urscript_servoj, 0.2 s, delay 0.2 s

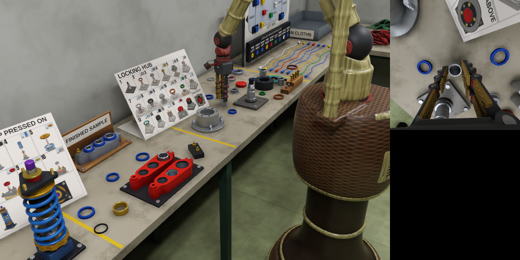R joints -6 32 31 85 1 31 110, 622 62 51, 0 1 -100, 96 -27 -1, 33. Torso joints 258. Base. Camera -621 1229 799, 69 -54 -48, -64 -77 -5
servoj([-0.0972, 0.5630, 0.5375, 1.4888, 0.0232, 0.5487, 1.9199])
rq_move(192)
set_torso([0.258])
set_base([0.000, 0.000, 0.0000])

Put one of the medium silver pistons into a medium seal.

servoj([-0.0965, 0.5494, 0.5333, 1.4951, 0.0229, 0.5600, 1.9196])
rq_move(208)
set_base([0.000, 0.000, 0.0002])
